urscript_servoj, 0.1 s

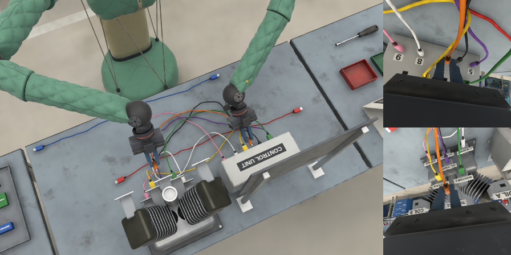R joints 113 38 -111 96 -105 65 -112, 941 -174 1155, 57 -4 -82, 8 100 0, 13. L joints 103 40 -122 100 43 -52 89, 947 226 953, 72 6 -69, -8 100 0, 13. Torso joints 679. Base. Camera 1294 -197 2401, -31 15 -94, 41 91 1
servoj([1.9779, 0.6583, -1.9408, 1.6810, -1.8333, 1.1429, -1.9562]) # right
rq_move(224) # right
servoj([1.8026, 0.7024, -2.1297, 1.7456, 0.7558, -0.9075, 1.5555]) # left
rq_move(224) # left
set_torso([0.679])
set_base([0.000, 0.000, 0.0000])

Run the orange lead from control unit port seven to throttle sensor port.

servoj([1.9606, 0.6441, -1.9274, 1.6311, -1.8118, 1.0964, -2.0568]) # right
rq_move(255) # right
servoj([1.7857, 0.6921, -2.1350, 1.7179, 0.7472, -0.8348, 1.5158]) # left
rq_move(255) # left
set_base([0.000, 0.000, 0.0004])
